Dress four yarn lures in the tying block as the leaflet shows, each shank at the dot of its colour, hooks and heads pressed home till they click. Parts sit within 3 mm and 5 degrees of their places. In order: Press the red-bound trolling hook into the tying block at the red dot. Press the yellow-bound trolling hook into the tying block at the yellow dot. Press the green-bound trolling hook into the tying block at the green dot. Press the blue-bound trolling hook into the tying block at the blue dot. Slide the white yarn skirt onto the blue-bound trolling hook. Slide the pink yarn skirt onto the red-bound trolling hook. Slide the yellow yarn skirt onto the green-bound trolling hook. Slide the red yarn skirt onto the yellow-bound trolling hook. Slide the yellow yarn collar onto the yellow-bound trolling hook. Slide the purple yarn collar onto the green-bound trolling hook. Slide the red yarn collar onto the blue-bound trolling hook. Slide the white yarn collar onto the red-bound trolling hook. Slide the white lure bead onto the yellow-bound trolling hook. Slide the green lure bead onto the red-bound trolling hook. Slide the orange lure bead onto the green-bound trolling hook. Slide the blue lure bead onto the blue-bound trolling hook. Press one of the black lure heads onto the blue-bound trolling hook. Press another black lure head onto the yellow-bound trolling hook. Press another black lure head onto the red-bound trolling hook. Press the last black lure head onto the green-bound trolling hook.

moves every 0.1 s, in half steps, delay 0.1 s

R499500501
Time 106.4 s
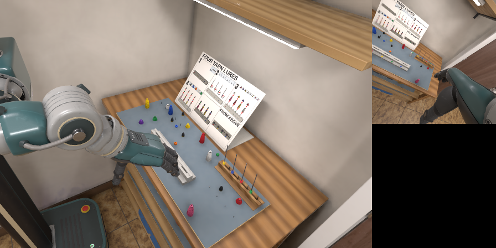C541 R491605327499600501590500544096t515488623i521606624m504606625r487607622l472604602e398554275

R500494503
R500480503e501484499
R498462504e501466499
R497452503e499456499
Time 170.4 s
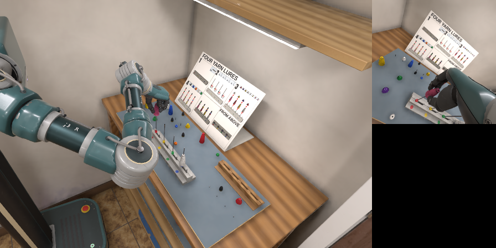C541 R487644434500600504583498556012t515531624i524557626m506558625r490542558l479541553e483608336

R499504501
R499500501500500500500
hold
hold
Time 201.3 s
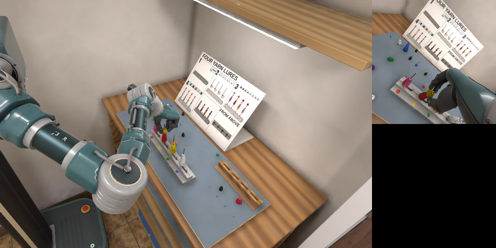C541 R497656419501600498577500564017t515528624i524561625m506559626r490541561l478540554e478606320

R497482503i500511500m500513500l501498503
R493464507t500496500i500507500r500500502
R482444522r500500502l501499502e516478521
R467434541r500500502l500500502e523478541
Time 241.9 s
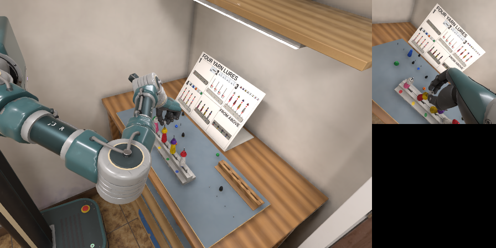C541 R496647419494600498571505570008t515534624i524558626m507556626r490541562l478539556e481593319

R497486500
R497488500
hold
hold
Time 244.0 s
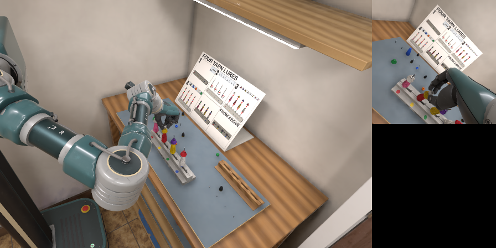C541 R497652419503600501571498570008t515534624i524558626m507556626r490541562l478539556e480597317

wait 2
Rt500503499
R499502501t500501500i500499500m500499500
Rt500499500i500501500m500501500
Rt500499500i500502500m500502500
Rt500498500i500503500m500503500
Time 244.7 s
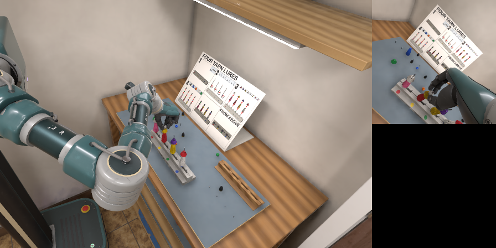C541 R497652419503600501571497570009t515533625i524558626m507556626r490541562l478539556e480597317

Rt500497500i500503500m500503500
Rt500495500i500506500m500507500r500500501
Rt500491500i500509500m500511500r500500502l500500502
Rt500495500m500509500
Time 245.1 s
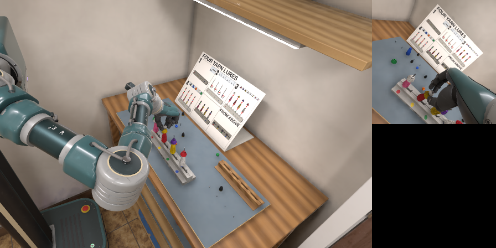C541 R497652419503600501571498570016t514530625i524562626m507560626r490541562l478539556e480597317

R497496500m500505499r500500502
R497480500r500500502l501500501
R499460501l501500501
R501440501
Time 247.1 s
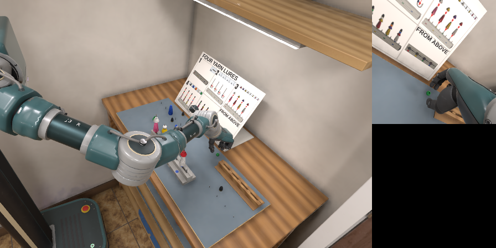C541 R553675414499600499587501550029t514525625i524568626m507569625r490540566l479539560e484604337

hold
hold
hold
R497510503501500499500t501504500i500496500m499497500
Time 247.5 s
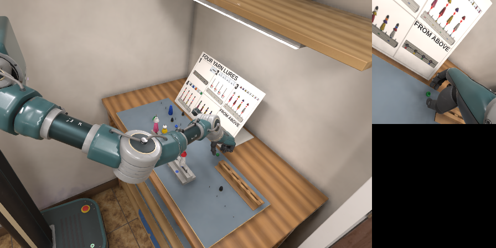C541 R554678414500600499587501549029t514525625i524568626m507569625r490540566l479539560e484605338

R496520504t501506500i500493500m499495500
R494520503t500506500m500495500
R496512501t500505500i500493500m500495500
R497506500t500505500i500493500m500495500
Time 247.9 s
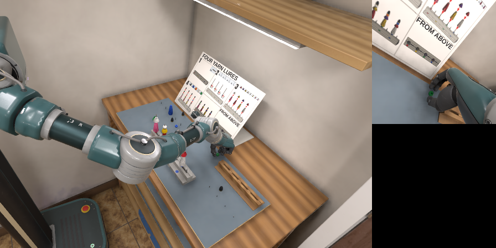C541 R554681415500600500587500549017t515531625i524562626m506564625r490540566l479539560e483607339

Rt500505500i500493500m500495500
Rt500505500i500492499m500495500
Rt500506500i500493499m500495500
Rt500503499i499496499m500499500
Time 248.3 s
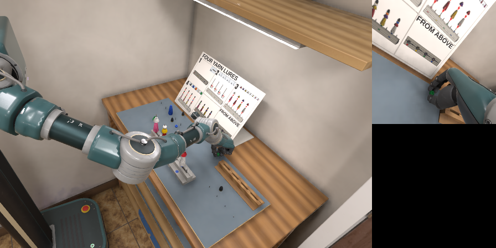C541 R554682415500600500587500549007t515535625i525555626m506559626r490540566l479539560e483607339

Rt501507497i498496498m500498498r500500498l500500498
Rr500500497
Rl501500497
R496496501r500500497
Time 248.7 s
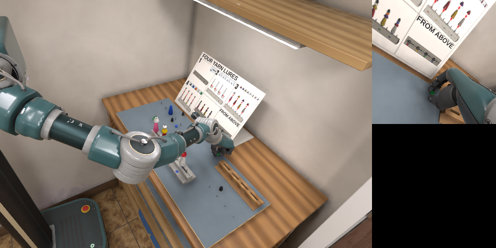C541 R554682415500600500587500549006t515535624i524554626m506558625r491540564l479539558e483608339

R491486502t501506499i499497499l500500498
R481472506t501505499l500501498e503484489
R462458512m500498500r499501499
R442452517m500499500
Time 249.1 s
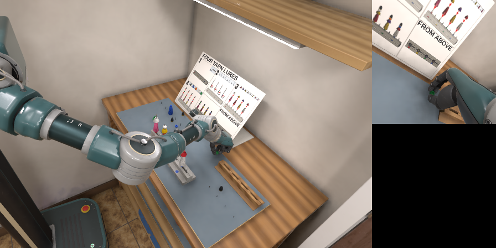C541 R552678415500600500587500549007t515535625i524555626m506558625r491540561l479540555e484606338

R425448521500498500500t501505499
R414448523500496500500
R408452526500496500500m500498499l500500501
R406454527500496500500i500497499
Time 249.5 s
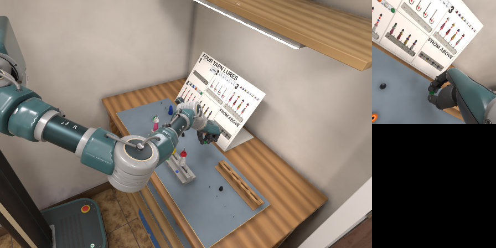C541 R536668420501600500586499551007t515535625i524555626m506559625r490541561l479540555e483602331

R406456527499496501500e503482492
R406456527499496501500
R406456527499496501500r500500501
R406454527500494503500
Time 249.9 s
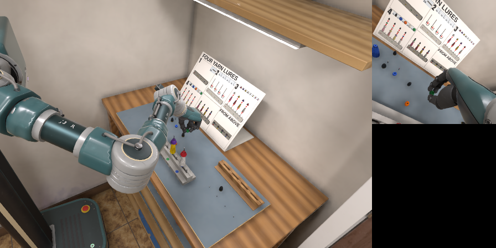C541 R517659425501600500585499553007t515535625i525555626m506559625r490541561l478540556e483600329

R406454530
R408456529500496500500
R412462528500496500500
R421468522
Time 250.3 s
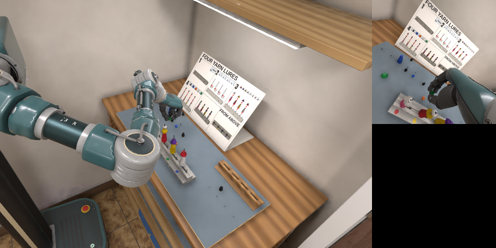C541 R498649431501600501583499556007t515535625i525555626m506559625r490541562l478540556e484599332

R438480518499498501500e507494526
R460490512
R478496506
hold
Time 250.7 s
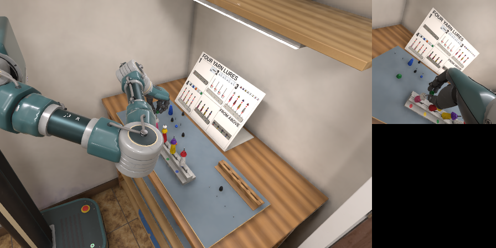C541 R487645434500600500582499557007t515535625i525555626m506559625r490541562l478540556e486598337

hold
hold
R497500503497500497500
R494502503492500488500
R494504503491500487500
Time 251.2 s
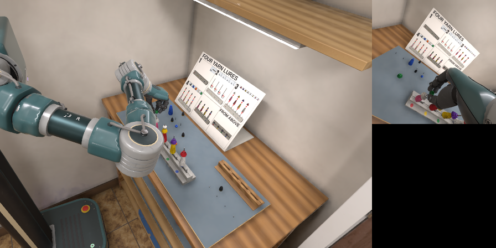C541 R486645434501600500583500556007t515535625i525555626m506559625r490541562l478540556e486598338

R494504503
R497504500
R497508500
R497510500
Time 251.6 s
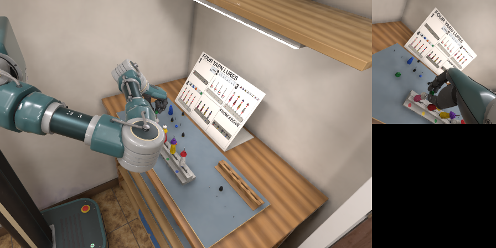C541 R486646434507600496582497557007t515535625i525555626m506559625r490541562l478540556e486598341

R497510503
R497510503
R497510500
R497510500
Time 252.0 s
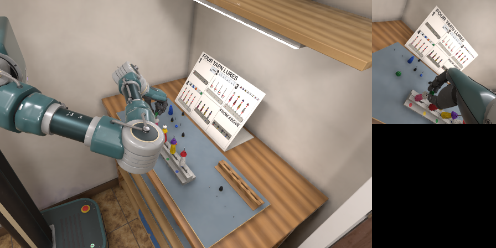C541 R486649434506600496582497557007t515535625i525555626m506559625r490541562l478540556e486599341

R497510500
R497510503
R497510503
hold
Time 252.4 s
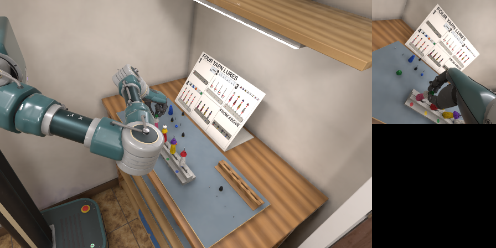C541 R486651434507600496582497557007t515535625i525555626m506559625r490541562l478540556e486601340

R497502500
hold
hold
hold
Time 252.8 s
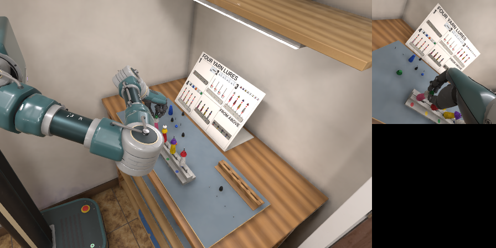C541 R486652434507600496582497557007t515535625i525555626m506559625r490541562l478540556e485601340

R497502500t501502500i499499500m500499500
Rt500499500i500499500m500499500
Ri500501500m500501500
R499502501t500498500i500502500m500502500
Rt500498500i500503500m500503500
Rt500497500i500503500m500503500
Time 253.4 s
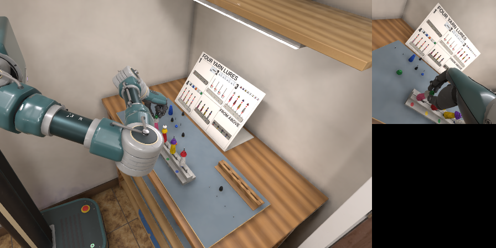C541 R486652434506600496582497557010t515533625i525556626m506560625r490541562l478540556e485601340

Rt500493500i500511500m500508500r500500502l500500501
R496498501t500492499i499512499m500509500l500500502
Rt500494499i499509499m500505500r500500502
R499496501r500500502
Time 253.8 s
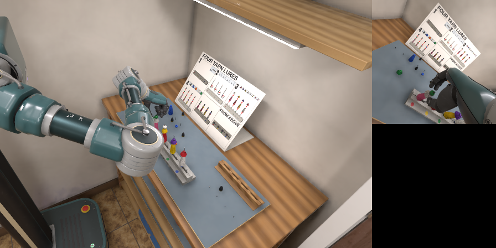C541 R486652434506600496582497557027t515526625i524567625m506569625r490541564l478540557e485601340

R499482501r500500502l500499501
R500464500
R509444498e507466493
R519438494500498500500l501500501e506460486
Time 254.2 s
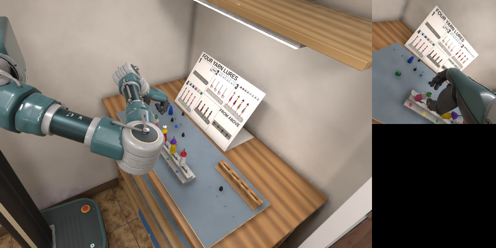C541 R487647434507600496582497557030t515524624i524569625m506569625r490540566l478540558e486600340

R527450492500486500500
R530474489499474501500l501500501
R532492488500466503500
R528500489500462503500
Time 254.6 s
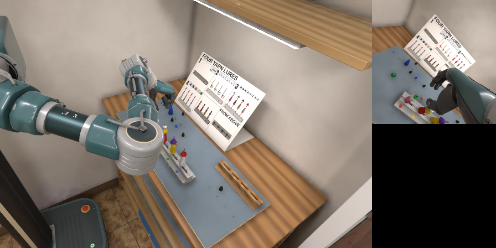C541 R493639432506600496575498567030t515524624i524569625m506569625r490541566l479540559e486593335

R525506491500462503500
R522510494500464503500
R520512493500464503500
R517514492501462501500
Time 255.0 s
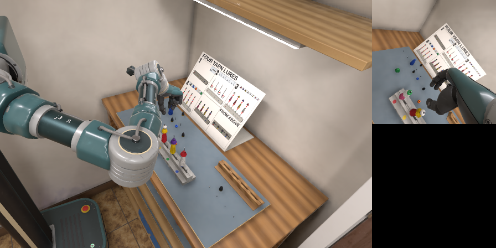C541 R499641430505600497554500584030t515524624i524569625m506569625r490541566l479539559e485592327

R517516492501462501500e495492483
R516516494500462503500
R514516495500464503500
R513518496500464503500
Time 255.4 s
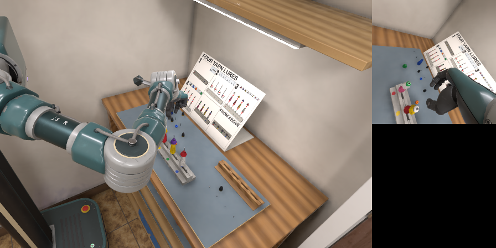C541 R503644428504600499529500596030t515524624i524569625m506569625r490541566l479539559e484591323

R512520495500462503500
R510522496501462501500
R510526496501462501500
R509528498500462503500
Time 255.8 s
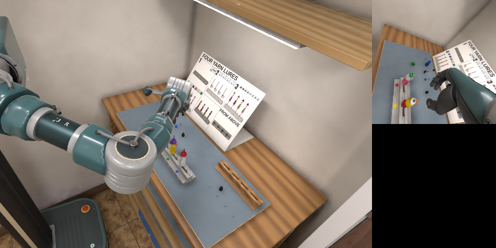C541 R506649427502600500502500600030t515524624i524569625m506569625r490541566l479539559e483593324

R509532498500462503500
R507538499499464501500
R507556496500478500500e500526521
R506572497e496530514
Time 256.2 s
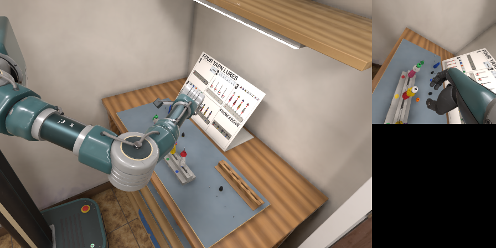C541 R508656427500600500476500597030t515524624i524569625m506569625r490541566l479539560e484597328

R504584496e494536514
R500582500
R499566501
R497544500
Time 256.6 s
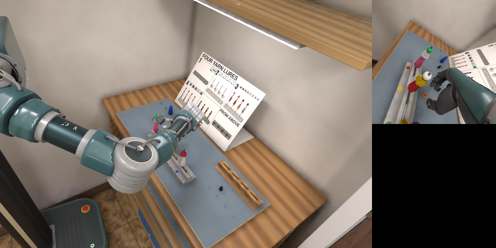C541 R509674426500600500475500597030t515524624i524569625m506569625r490541566l479539560e483604331

R497520500
R497506500
hold
hold
R497510500t500504500i500496500m500495500
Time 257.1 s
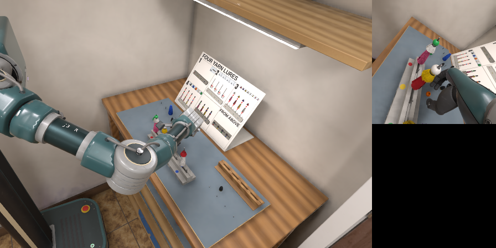C541 R509678426500600500476500597030t515524624i524569625m506569625r490541566l479539560e482608332

R496520501
R496520501t500504500i500496500m500495500
R497512503t500503500i500496500m500495500
R497506500t500503500i500496500m500495500
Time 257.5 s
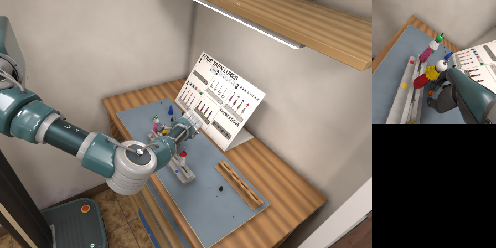C541 R509681426500600500476500597021t515528624i524565625m506563625r490541566l479539560e481609333

R497502500t500503500i500496500m500495500
Rt500504500i500496500m500495500
Ri500496500m500495500
Rt500504500i500496500m500495500
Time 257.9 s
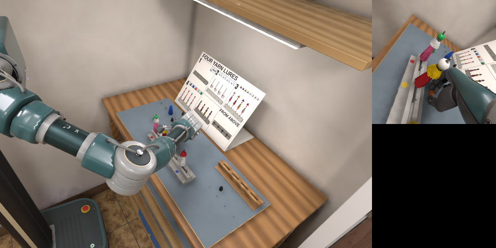C541 R509682426500600500476500597011t515532624i524560625m506557626r490541566l479539560e481610333

Rt500499500i500495500m500499499
Ri500495500m500500499
Rt500504499i500499500m500497499
R497498500t501507498i499500499m500496499r500500498l500500498
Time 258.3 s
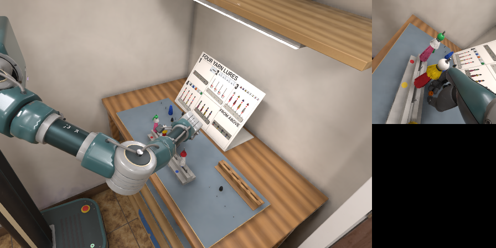C541 R509682426500600500476500597010t515531624i524556626m506555625r490541566l479539560e481610333

R497484500t501507499r500500497
R497466503l500500497
R499442501t500504499i500497499r500500497
R496424498m500499500r500501498l500500498e511464488
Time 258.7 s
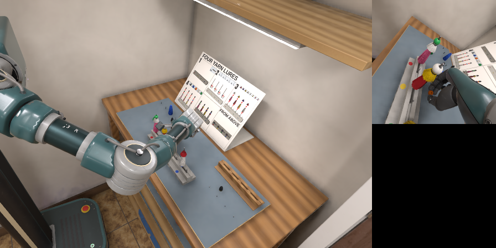C541 R509677426500600500476500597006t515534624i524558625m506553625r490540563l479540557e482608332

R497418494500502500500t500503499e510456481
R495426491499506501500
R495442488499518501500
R495456491500528500500
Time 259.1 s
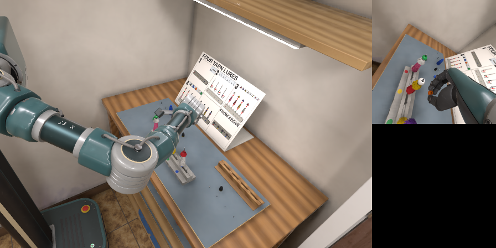C541 R509662425500600500479500598006t515534624i524557625m507553625r490541561l478540555e483600328

R495466491500534500500m500498499
R496470490500536500500
R496474487500536500500
R495476486500536500500
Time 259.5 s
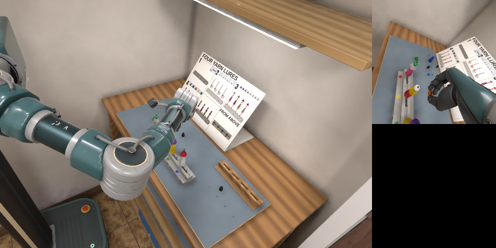C541 R508655422500600500504500600006t515534624i524557625m507553625r490541561l478540555e482595322

R495478486499536499500
R495480486499536499500
R495482483500538500500
R495484480500538500500e493486480
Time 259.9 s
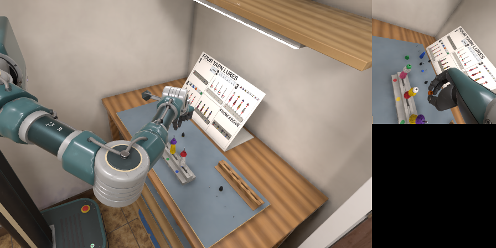C541 R508650419501600499530500596006t515534624i524557625m507553625r490541561l478540555e481592317

R494486478500536500500
R494488478500536500500
R493488477499536499500
R493488474499536499500
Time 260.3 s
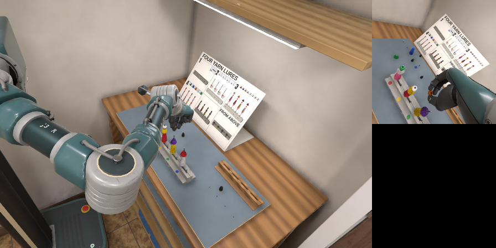C541 R508648414500600500554500584006t515534624i524557625m507553625r490541561l478540555e479590312

R493488471500536500500
R493488468500534500500
R493492468497526500500
R493498471497516500500
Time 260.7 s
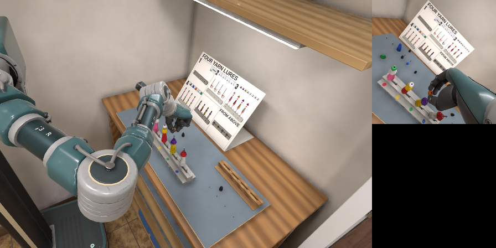C541 R507645407501600499573500568006t515534624i524557625m507553625r490541561l478540555e477590308

R494500484500508500500
hold
hold
hold
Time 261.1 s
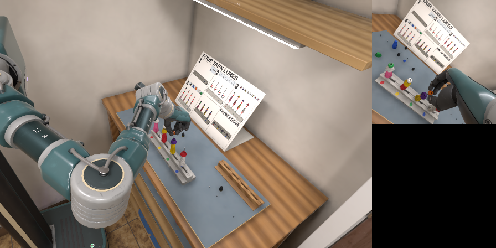C541 R506645404500600499577500564006t515534624i524557625m507553625r490541561l478540555e475590306

R499500501496500504500
R503502500488500511500
R504504502488500511500
R503504503493500507500
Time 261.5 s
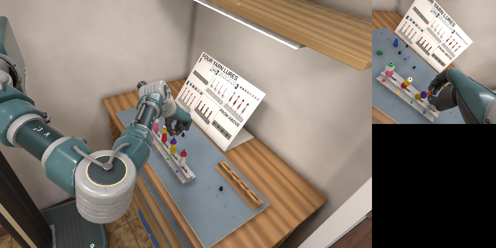C541 R507646404495600494577507564006t515534624i524557625m507553625r490541561l478540555e476590308

R499504501
R497506500
R496508498
R496510501
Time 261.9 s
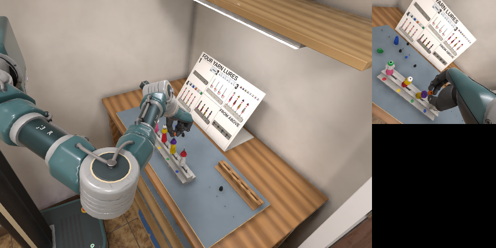C541 R507647404494599492576510564006t515534624i524557625m507553625r490541561l478540555e477590309

R496510501
R497510503
R499510501
R499510501
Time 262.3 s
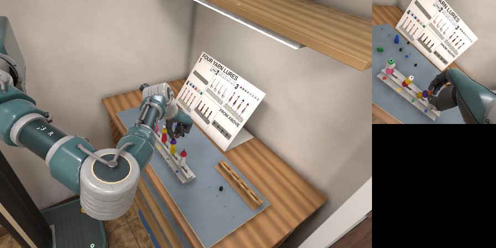C541 R507649404494599492576510564006t515534624i524557625m507553625r490541561l478540555e477591310

R497508500
R497508500
R497508500
hold
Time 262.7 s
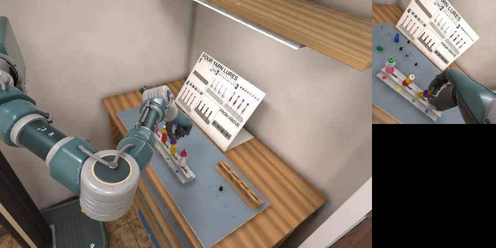C541 R507652404494599492576510564006t515534624i524557625m507553625r490541561l478540555e477592310

Rt501503499
hold
hold
Rt501502500i499499500m500499500
